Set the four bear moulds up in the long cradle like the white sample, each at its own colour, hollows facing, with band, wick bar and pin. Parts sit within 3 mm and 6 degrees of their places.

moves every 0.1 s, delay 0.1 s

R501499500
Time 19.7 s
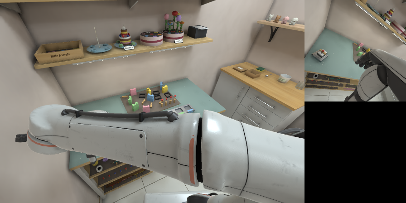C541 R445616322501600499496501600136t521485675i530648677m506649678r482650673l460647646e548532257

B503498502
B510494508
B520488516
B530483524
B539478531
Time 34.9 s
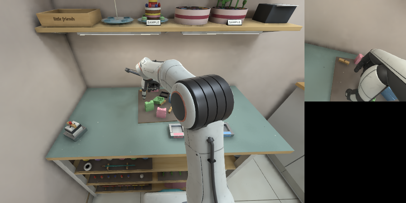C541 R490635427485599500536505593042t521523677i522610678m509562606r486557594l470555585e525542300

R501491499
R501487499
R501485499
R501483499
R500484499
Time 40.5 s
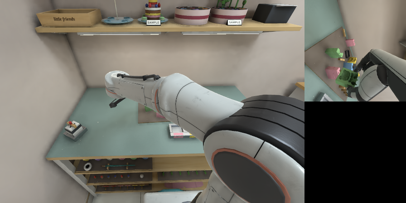C541 R508613378571570506493499600029t521531676i521599678m509564590r485560580l469559573e533532267

R494543472503485479500i501491499
R496542478503487482500
R498533486502491488500
R499520492501495493500t500509499
R501510497500498497500t500506499i501493498
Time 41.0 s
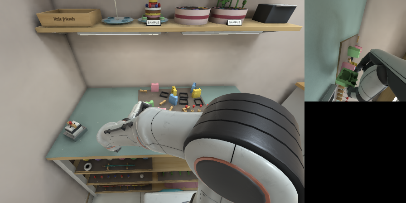C541 R506632366586540531467499594029t521531676i521600678m509564589r486561579l468560572e526533270

R501503499t500504500i500495499m500500502r500500501l501499501
Rt500504500i500496499m500499504r500499503l501498503
Rt500505499i500495499m500499505r500498504l501498504
Rt500509499i501492499m500500502r500499502l501499502
Rt500508499i501493499m500500499r500501499l501501499
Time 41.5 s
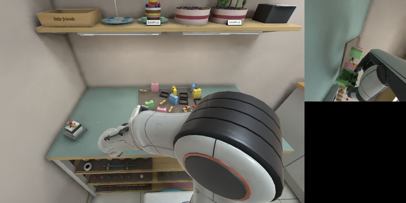C541 R505635365587537533465500594030t521530677i521600678m509563592r486560582l469558575e524533271

Ri501492499m500501497
R502500500t500507499i501493499r500501498
Rt500505499i501495499m500500499
Rt500504499i501496499m500499502r500499501l501499501
Rt500503499i500497499m500499504r500499503l501499503
Rt500505499i500496499m500499505r500498504l501498504
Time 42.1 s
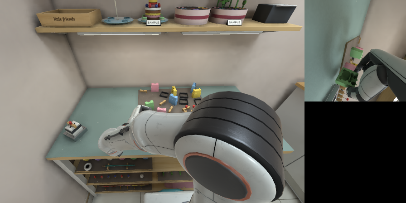C541 R506635365587537532465500594030t521530677i521600678m509563591r486560581l469559574e524533271

R501501500499500501500t501509499i501492499
R502504500498499502500t501515498i502486498m499500500r499500500l501500500
R502507500498499503500t501520496i502480496m500501497r499501497l500501498
R502507499499499502500t501517497i502482496m500500496r500501496l500501497
R501505500t500513498i501487497m500501496r500501496l500501497
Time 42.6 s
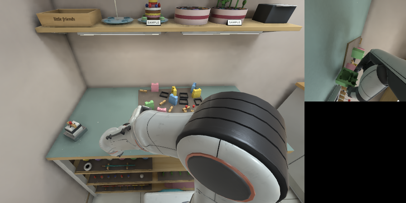C541 R506637365586540532464502593028t521531676i522600678m509563594r486559584l470557576e524533271

R500504500t500509498i501491498m500501497r500501497l500501497
Rt500507499i501493499r500502498
R501500500t500505499i501494499r500501499l501501500
Rt501504499i501495499m500499502r500500502l501500502
Ri501496499m500499504r500499504l501499503
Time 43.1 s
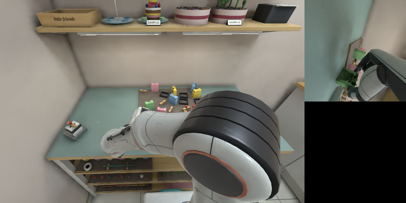C541 R506639365585541533464501593031t521530677i521600678m509564590r486561580l469559573e523533272

R501500499m500499505r500498504l501498504
Rt500502500i500498500m500500501r500500501l500500501
Rt500500501i500499500m500501497r500501497l500501498
R501500500t500499500i500501500r500501497l500501498
Rt500498500i500501500l500501498
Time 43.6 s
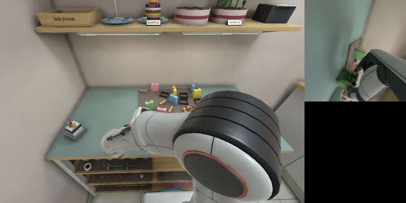C541 R506639365585541533464501593033t521529677i521602678m509563592r486560582l469559575e523533272

Rt500498500i500502500r500500499
Rt500497500i500502500
Rt500496500i500506500m500499505r500499503l500499502
Rt501498500m500499508r500499503l502496505
Rt501499500m500500508r500497509l501498504
Rm500500508l502497505
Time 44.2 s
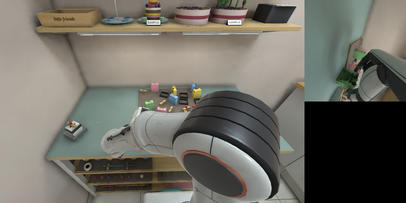C541 R506639365585541533464502593040t521524677i521608678m509563597r486559584l469556577e523533272

R501497500t500499500i500501500m500499507r499500505l501498504
R501492500r500500503l501498504
R501486499t500499500r500500503
R501481499m500500501l500500502
R501473500499500504500t500499500i500501500r500500502l500501502
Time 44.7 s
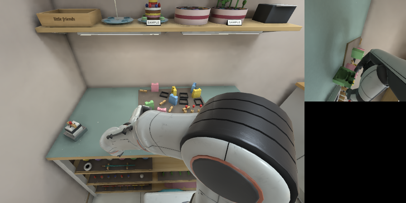C541 R506635365585541533464502593040t521524677i521609678m509562605r486557592l470554582e525533270

R501463500496501510500
R502457500493501517500
R504457501491501521500l500501501
R509461503490501523500
R512469504491501523500
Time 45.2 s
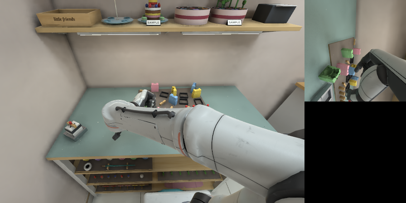C541 R506617366571565525464503593042t521523677i521610678m509562605r486557594l470555584e544531256

R516480504492501522500
R518488505492501521500
R519496505493501519500
R518502505493501518500
R516507504493501517500
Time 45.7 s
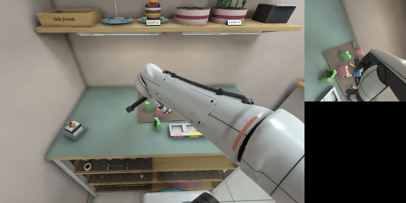C541 R513610368541591511464505593042t521523677i521610678m509562605r486557594l470556585e550534241

R513510503494502517500
R509514501494502517500
R504518500494501518500
R497521499493501518500
R490522497493502518500
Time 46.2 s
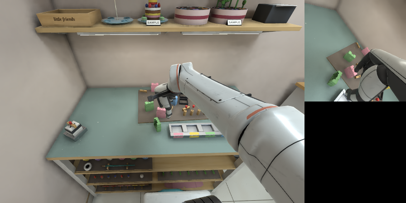C541 R515618368509600498464505593042t521523677i521610678m509562605r486557594l470556585e543534239

R487520496494502515500
R488514496496501511500
R492508497498500506500
hold
R499500499
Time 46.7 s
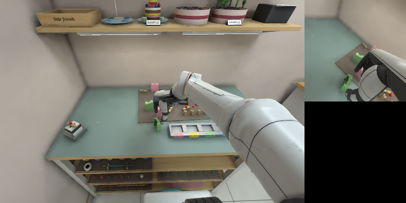C541 R509626366489599490465506593042t521523677i521610678m509562605r486557594l470556585e540532244

hold
hold
hold
R499505500500500501500
R498511500
R498518500
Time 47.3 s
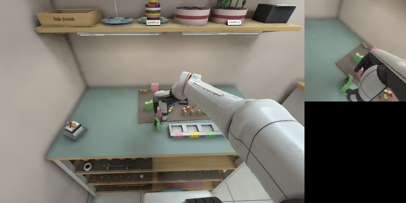C541 R508627366489599490465505593042t521523677i521610678m509562605r486557594l470556585e540532245

R499522500t500504500i500497500
R500519500t500506500i500491500
R501512499t500506500i500495500
R501505500t500505500i500494500
Rt500505500i500496500
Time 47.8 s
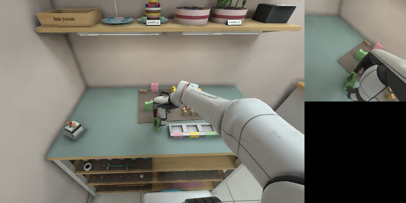C541 R508636366488599490465506593034t521528677i521604678m509562605r486557594l470556585e540532249

Rt500500499i500498500
Rt501506499i501493499m500500499r500500499l501500499
Rt501513497i502487497m500500495r500500496l501500496
Rt501518497i502483496
Rm500500495r500500496l501501496
Rt501518497i502483497m500500496r500500496l501501496
